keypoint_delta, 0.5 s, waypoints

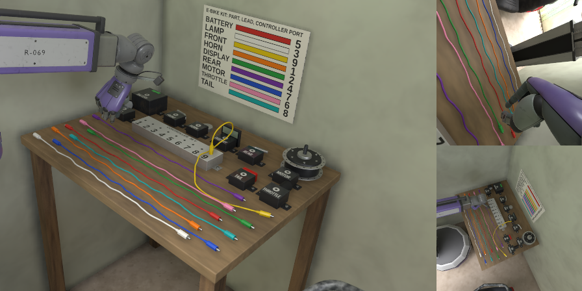R -260 551 1142, -18 82 55, -46 43 -78, 0, tips 15 39 122, 16 62 122, 6 36 87, -8 31 78, -18 32 70. Base. Camera 663, 4 48 88, 100 -9 0

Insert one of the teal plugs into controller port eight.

R459558514408443511400431512t500498500i499500500m500499499r499500500l500500501 B500499500
